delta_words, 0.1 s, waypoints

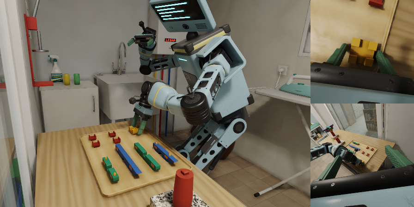R -97 -14 1232, -28 33 -90, -95 4 31, 110. L -78 395 942, -30 94 -16, -47 0 88, 74. Base. Camera 1179, 1 27 96, 100 -4 0

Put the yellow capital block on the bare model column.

R up 1 L right 0 tipaway 1 close 42 B500499500
